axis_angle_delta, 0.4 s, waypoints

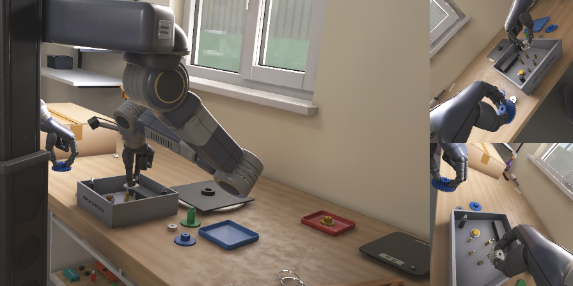R 366 -19 107, 0 0 -100, 96 27 0, 13, tips 14 30 124, 24 55 126, 6 61 124, -10 43 57, -22 41 51. L 381 226 108, 0 0 -100, -67 74 0, 15, tips 15 -34 124, 23 -67 125, 6 -61 125, -10 -43 56, -22 -42 51. Base. Camera -739 -602 523, 93 29 -23, 32 -94 9

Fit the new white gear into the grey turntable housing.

right position: -0.1 7.3 -3.0; rotation: 0.01 -0.01 1.00 14.8; gripper: 0.0; thumb: 0.4 1.6 -0.5; index: -0.3 -1.3 -0.5; middle: 0.0 -0.3 -0.1; ring: -0.1 0.1 0.0; little: 0.0 0.0 0.0
left position: 0.0 0.0 0.0; gripper: 0.0; thumb: -0.1 -0.6 -0.1; index: 0.0 0.0 0.0; middle: 0.0 0.6 -0.2; ring: 0.0 0.0 0.0; little: 0.0 0.0 0.0
base: 0.0 0.0 0.0
